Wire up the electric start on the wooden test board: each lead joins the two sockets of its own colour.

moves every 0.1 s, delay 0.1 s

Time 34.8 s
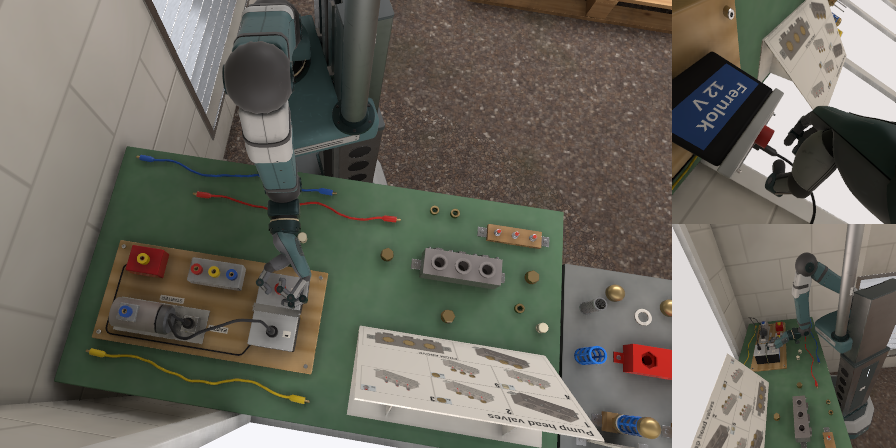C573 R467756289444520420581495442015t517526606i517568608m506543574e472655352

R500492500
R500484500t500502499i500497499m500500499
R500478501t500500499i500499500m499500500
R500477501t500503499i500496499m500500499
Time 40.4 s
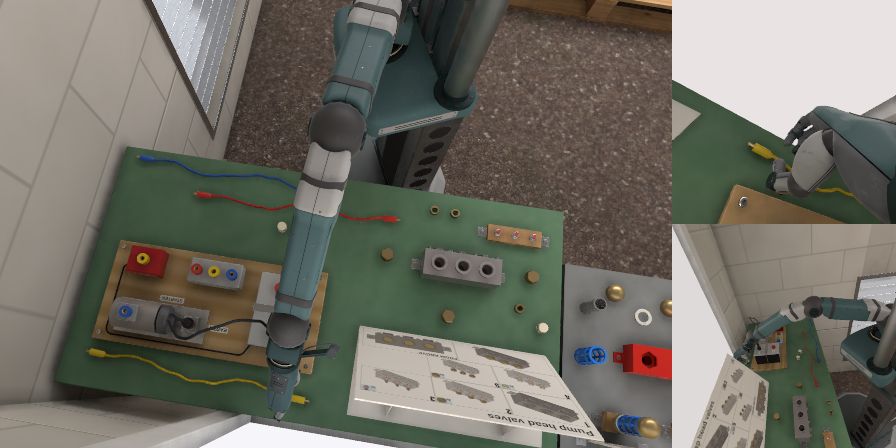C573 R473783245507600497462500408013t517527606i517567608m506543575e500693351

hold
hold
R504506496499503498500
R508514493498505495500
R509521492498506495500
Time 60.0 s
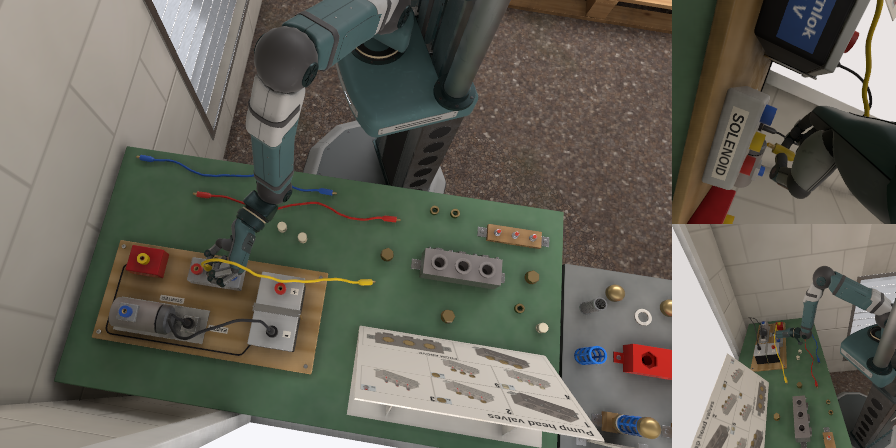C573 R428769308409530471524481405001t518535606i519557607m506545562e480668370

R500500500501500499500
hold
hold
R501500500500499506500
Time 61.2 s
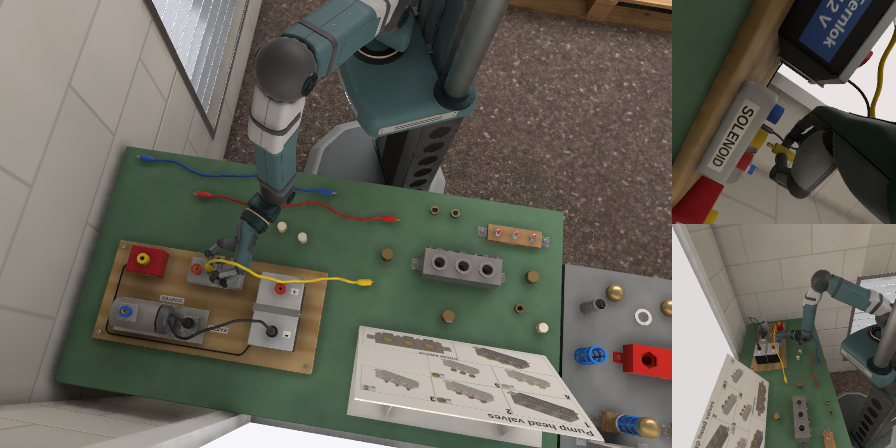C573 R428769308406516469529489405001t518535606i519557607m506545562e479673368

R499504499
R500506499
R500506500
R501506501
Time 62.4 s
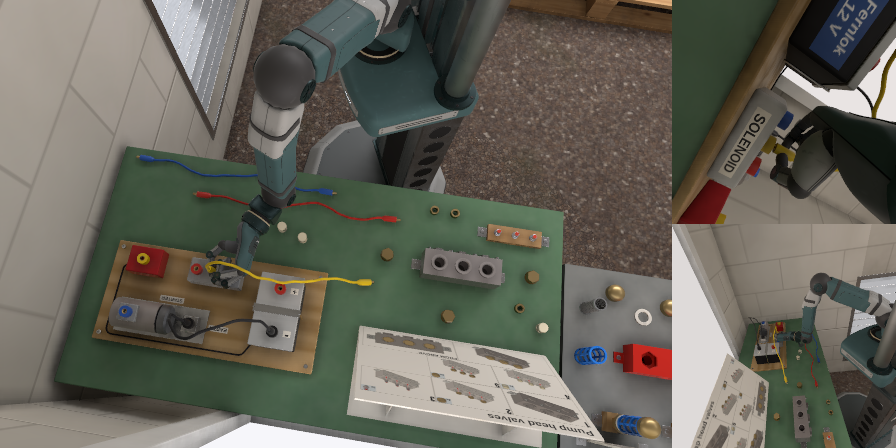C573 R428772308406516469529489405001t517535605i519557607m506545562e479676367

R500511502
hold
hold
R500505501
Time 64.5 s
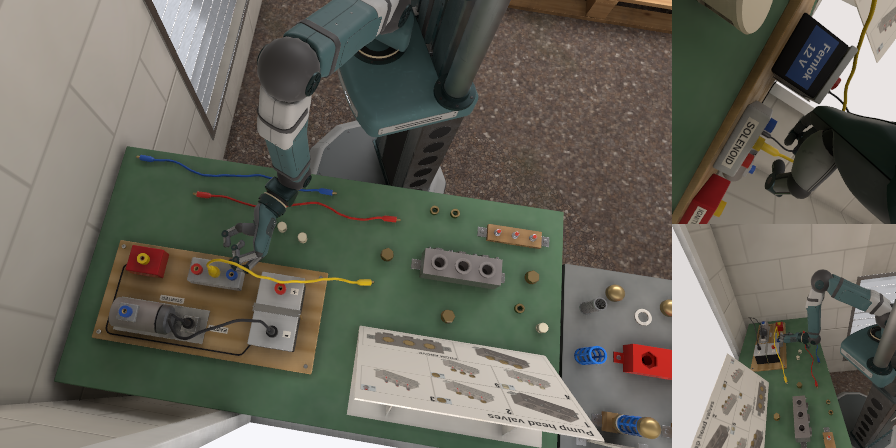C573 R439770319407517468531489405015t517525607i517569607m506543572e481672367

R503499505
Rm500500501
hold
hold
hold
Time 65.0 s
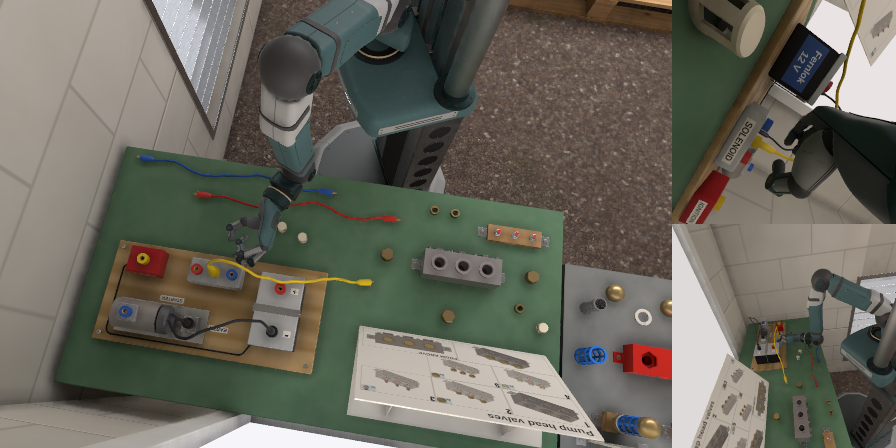C573 R440769321407516468531489406015t517526607i517568607m506543574e481671368

R513502504503498497500t500501499i500499500
R528503508505496494500t500505499i501496499m500500498
R540502509508494490500t500502500i500499500m500501500
R545500507511493486500t500505499i500496499m500500498
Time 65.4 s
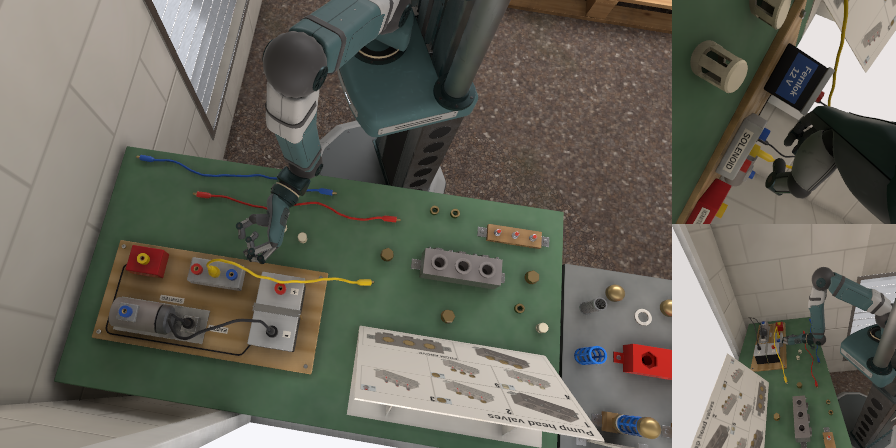C573 R448771322409523465534492406012t517528606i518566607m506543573e484669367

R549498505513493483500t500498501i500501501m500500501
R551497502514494480500i500501501m500500501
R553496498515495477500
R554494495515498475500t500499500
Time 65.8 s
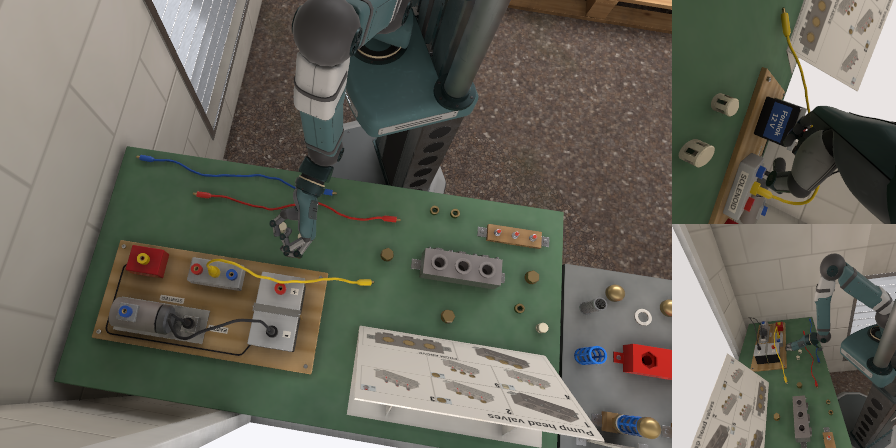C573 R466771324420547463541498409011t517528606i518566607m506543573e496655372

R553494492513501474500
R553494488512504474500
R553495484511507474500
R552498480510510474500
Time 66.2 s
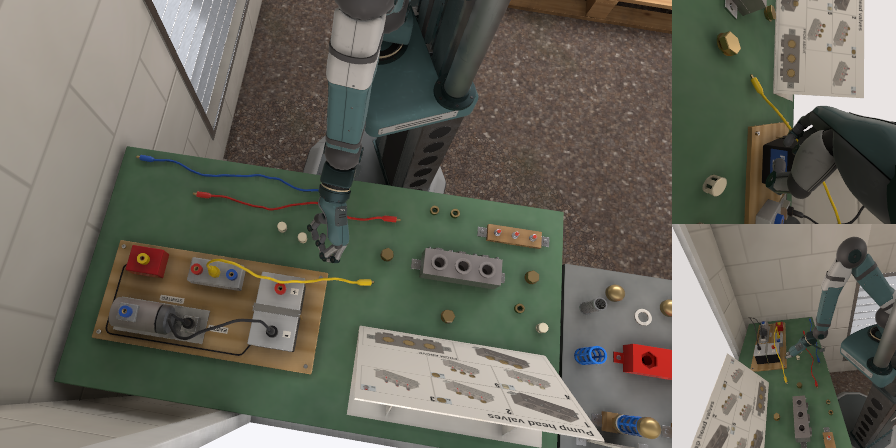C573 R491770320446581477539499408013t517527607i517567608m506544574e510642381

R545506476509512476500
R536515472507514479500
R521523474505515482500
R508528479503516486500
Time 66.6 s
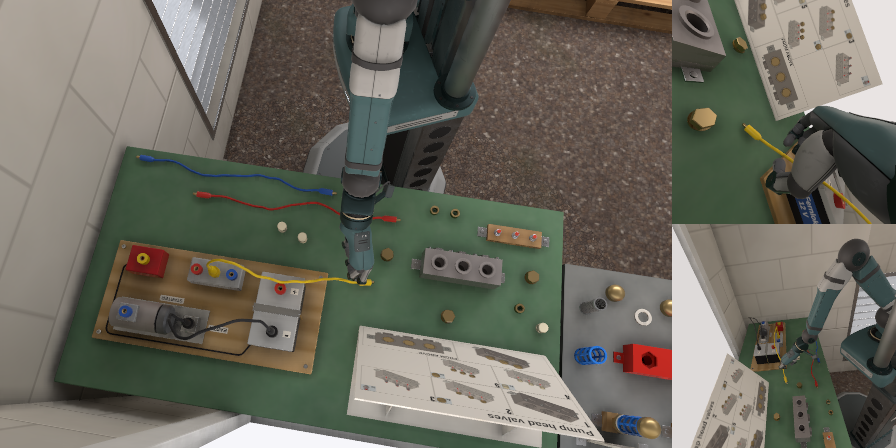C573 R507775310474596494521499402013t517527606i517567608m506544574e516642379

R501528487502513490500
R499524493501509493500
R499514497500505497500
hold
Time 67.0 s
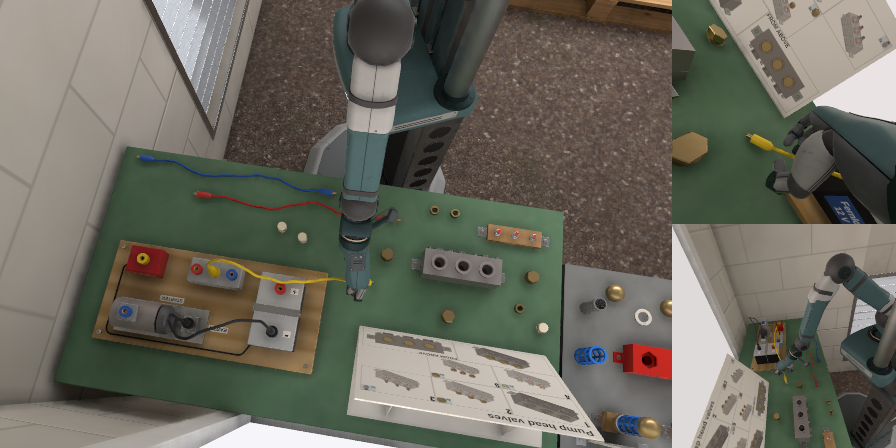C573 R508786305486599500504501400013t517527606i517567608m506544574e515651369

hold
hold
R507502499500499500500
R514505498500497500500
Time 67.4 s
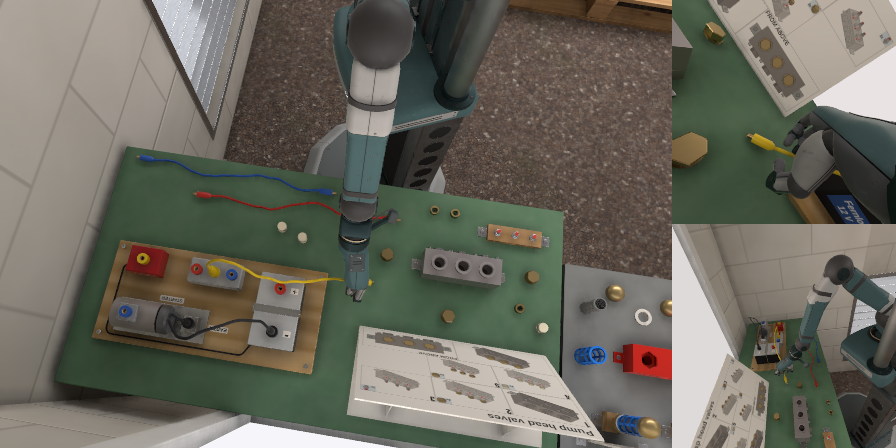C573 R508786305487599500504500400013t517527606i517567608m506544574e515652369

R516509499500497500500
R514511499500497500500
R509512500
R504511500
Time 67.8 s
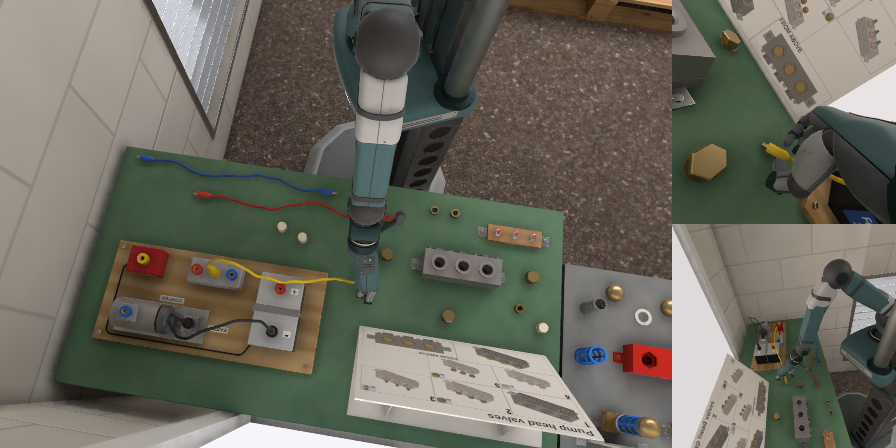C573 R514790304487599499508500400013t517527606i517567608m506544574e518655366

R501507500
hold
hold
hold
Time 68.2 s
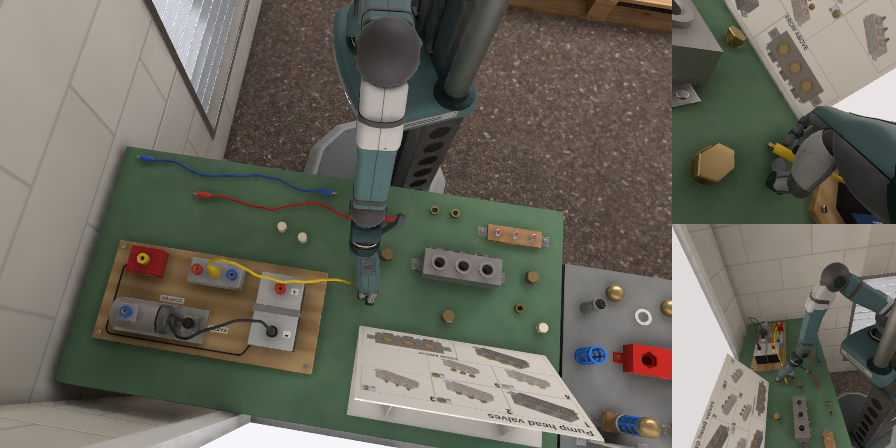C573 R515792304487599499508500400013t517527606i517567608m506544574e518657364

Rt500505500i500495500
hold
Ri500495500
Ri501495500
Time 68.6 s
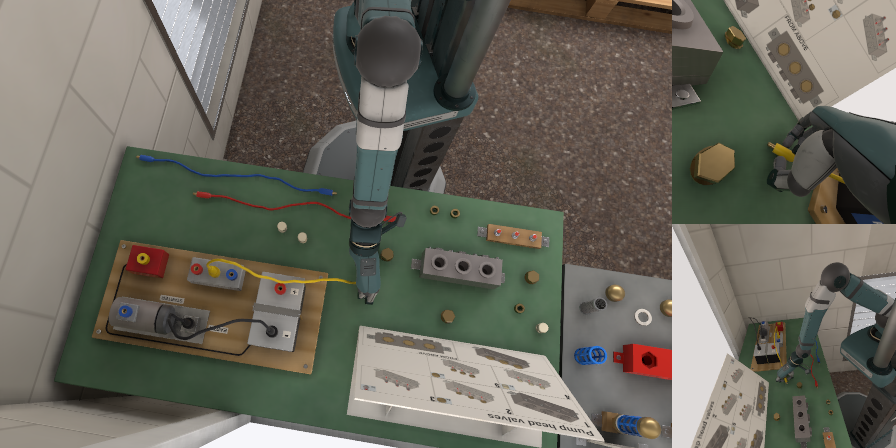C573 R515792304487599499508500400008t517530607i518564608m506544574e518657364

Rt500501500i501495500
Rt500497500i501495500
Rt500496500
Rt501507496i501493496m500500499
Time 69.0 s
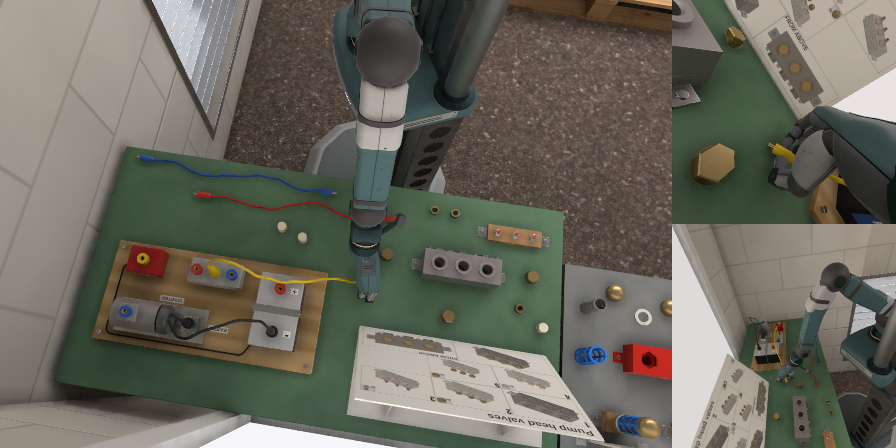C573 R515792304487599499508500400005t517531607i519558608m506544574e518657364

Rt502517492i503487491m500500497
Rt503523488i504483487
R500498500t502520489m500500497
R500495500t502520489i504481488m500500497
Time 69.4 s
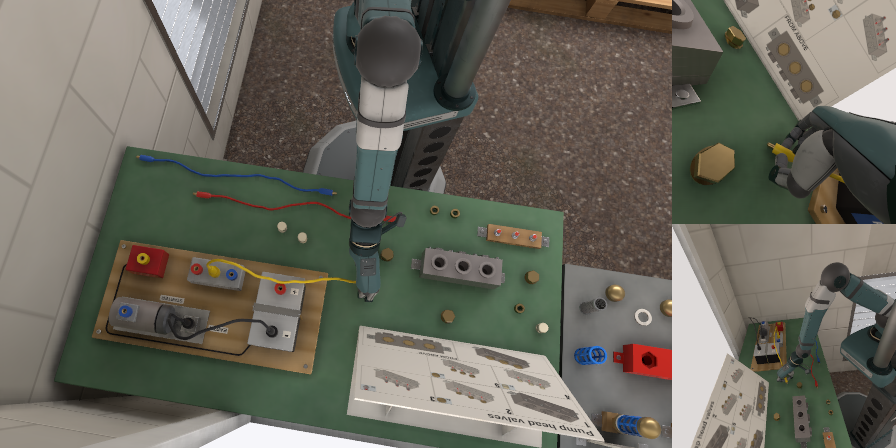C573 R515792304487599499508500400001t518534605i519556607m506544571e518657364

R500490500m500500497
R500486501i504481487m500500497
R500483501i504480486m500500497
R500481500
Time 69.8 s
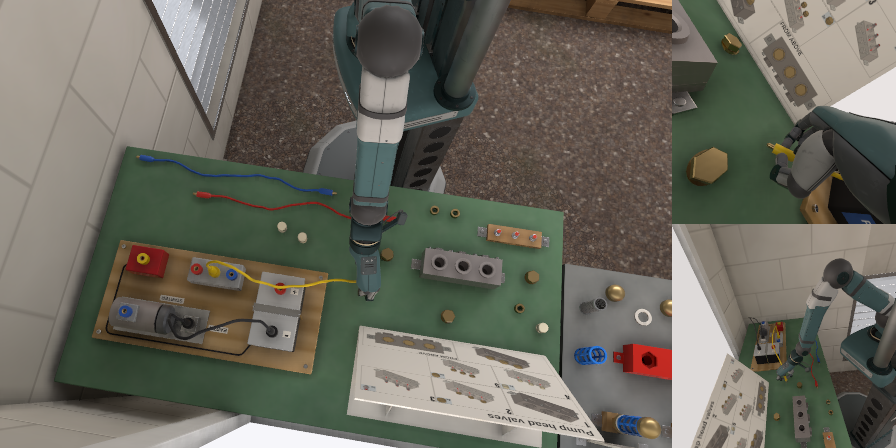C573 R515788304487599499508500400000t518535606i519557607m507544568e518654366

R500485500m500500497
R500492500
hold
Rm500501498
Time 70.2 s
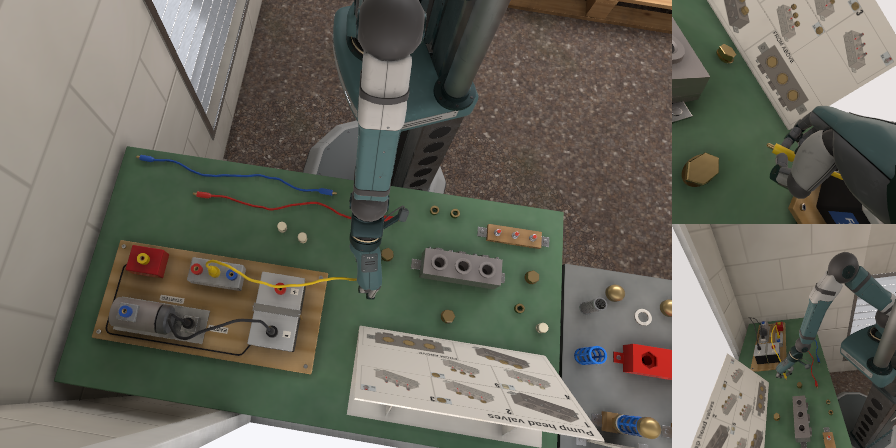C573 R515783304487599499508500400000t517535606i519556607m507544565e518650370

hold
R494496502500501500500
R484489506499503501500
R472484510498504502500
R462482514497504504500
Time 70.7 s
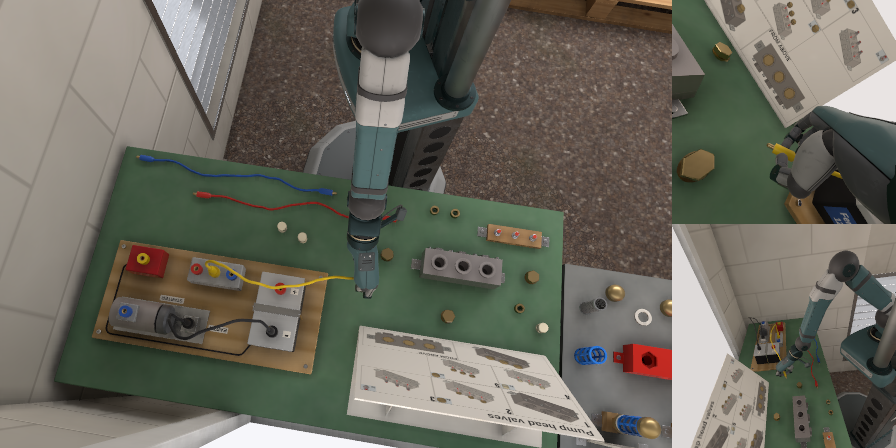C573 R512781305487599499507500400001t517535606i519556607m507545563e517648372

R454483515497504506500
R449484516496503508500
R448485517496502510500
R447486517496502511500
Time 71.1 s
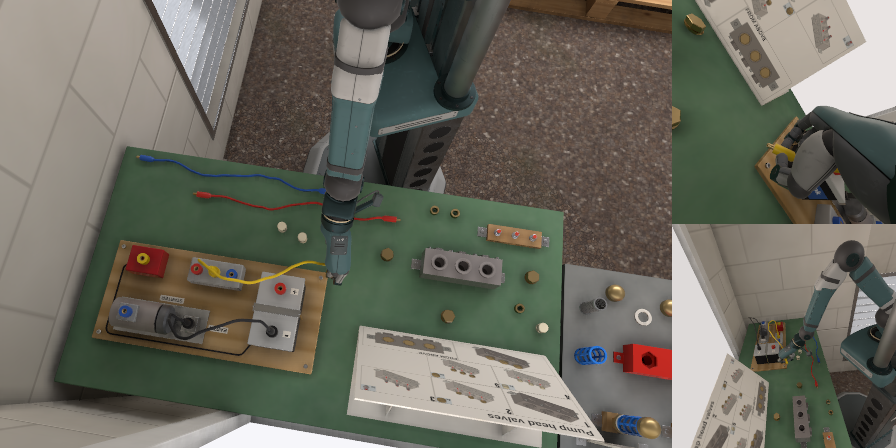C573 R497774311480598496502496400001t517535606i519556607m507545563e511643379

R446488516496502512500
R446489514496501514500
R446491513496501515500
R445492512497501516500
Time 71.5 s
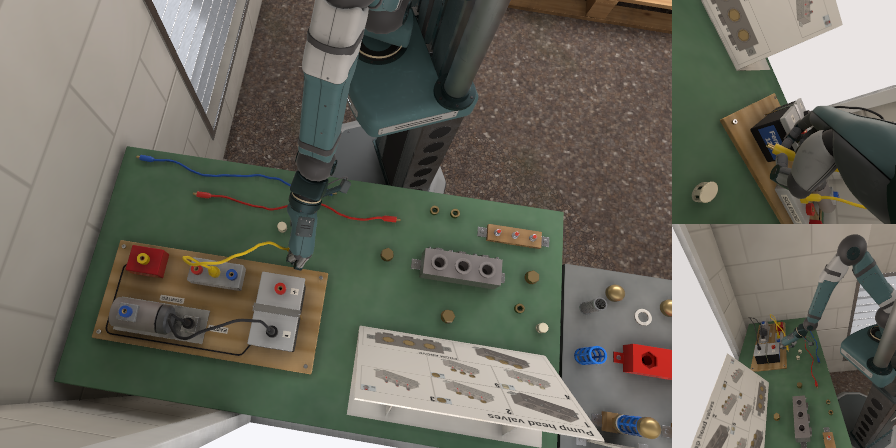C573 R473768318462592490501490401001t517535606i519556607m507545563e503641385

R445494510497500517500
R444495507498500518500
R444497504498500519500
R444498501499500519500
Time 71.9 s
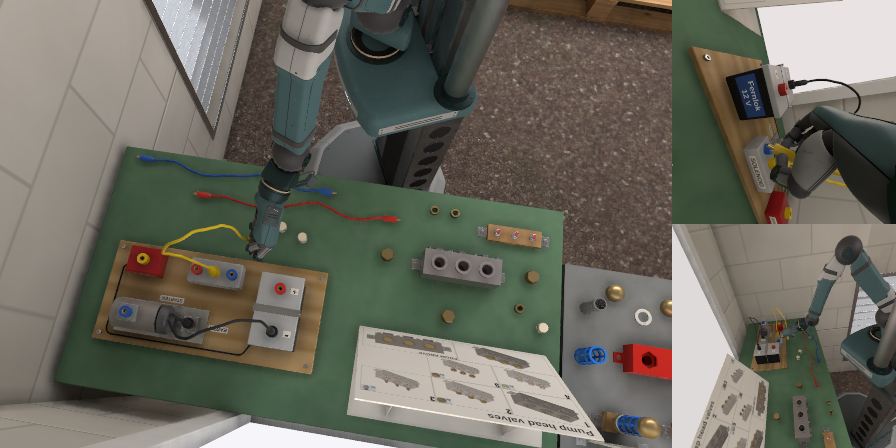C573 R450765322441580487503487401001t517535606i519556607m507545563e495643386

R444499499500500519500
R444499497500500519500
R445499495500500519500
R445499494501501519500
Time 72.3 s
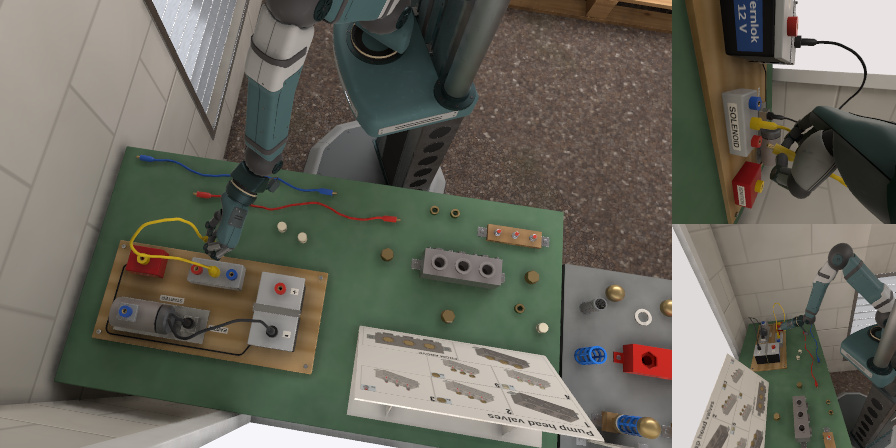C573 R429764322424564487506488401001t517535606i519556607m507545563e485650384

R446500493501501518500
R447500491501501516500t503521487i504479486
R452502490502502513500
R459504491501502510500
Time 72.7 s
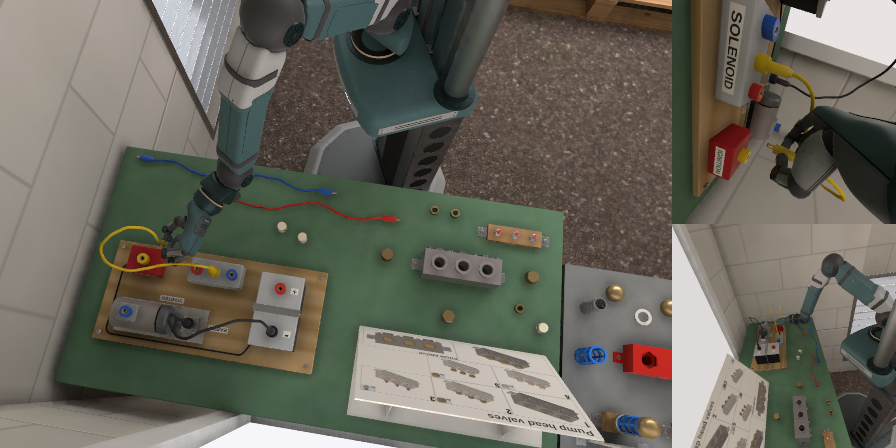C573 R402762320409540490508493401001t517535606i519556607m507545563e474661382

R471508492501501506500
R482513494500501503500
R492512496
R498506498
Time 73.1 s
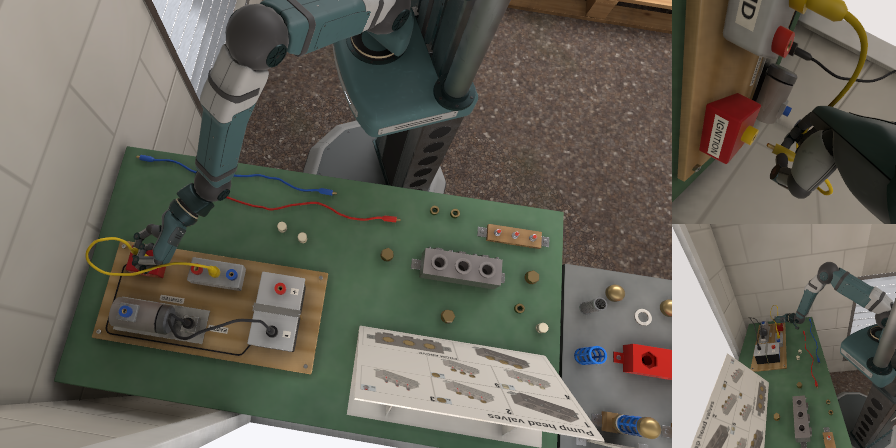C573 R389765317405531493506495400001t517535606i519556608m507545563e468670380

R500501499
hold
hold
R500502499499500499500
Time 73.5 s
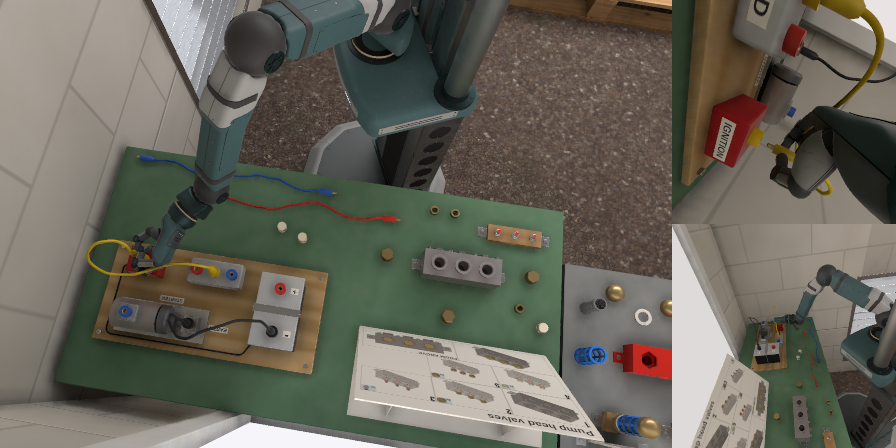C573 R388767317405531493506495400001t517535606i519556608m507545563e467672379

R500504499498500498500
R500505499
R500504500500500499500
R500505500
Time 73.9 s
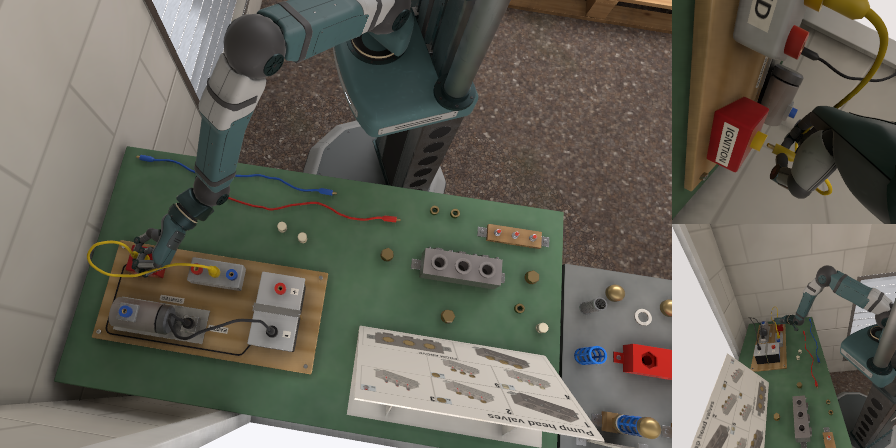C573 R388769316406532492506493400001t517535606i519556608m507545563e467673379

R500506500
R500507500
R500507501
R500507501
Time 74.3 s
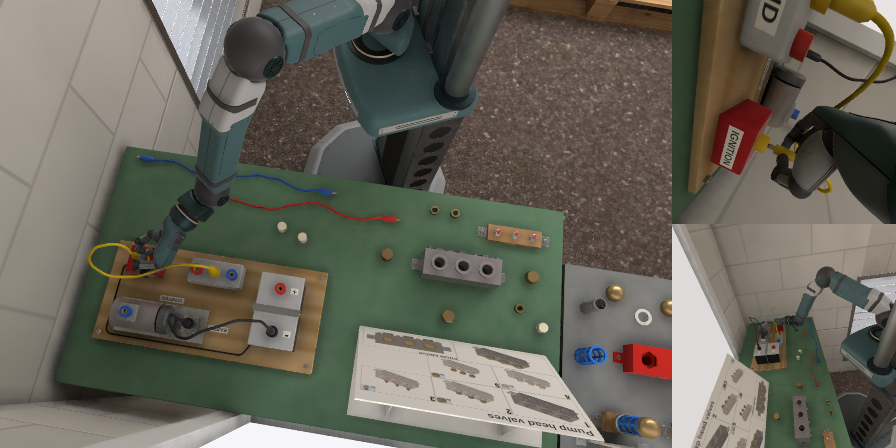C573 R388770316406532492506493400000t516535606i519557608m507545563e466674378

hold
hold
R500503501
R500500501
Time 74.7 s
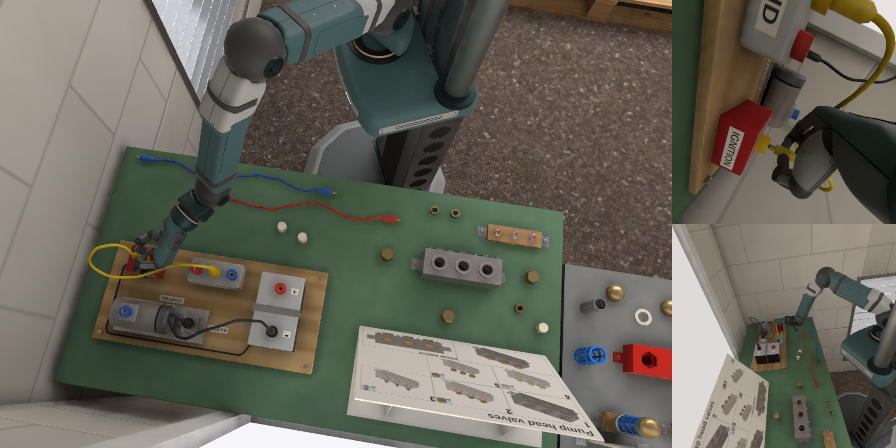C573 R388770316406532492506493400000t515536605i519557608m507545563e466675378

R500497501
R500495501
hold
hold
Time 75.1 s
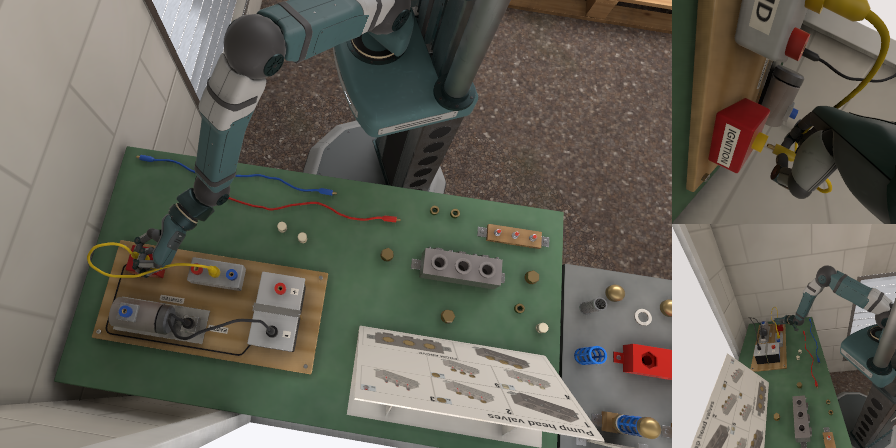C573 R388769316406533493506493400000t517535606i519556608m507545563e467673379

R499499500
hold
R500499501
R501501502499500499500
R502502503499501498500
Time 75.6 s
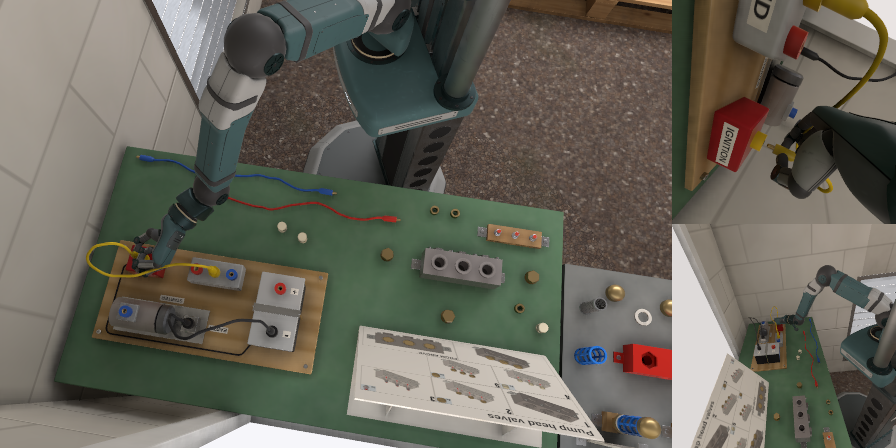C573 R388768316406532493506493400000t517535606i519556608m507545563e467673379

R502504502
R501505501
R500506500
R500506500
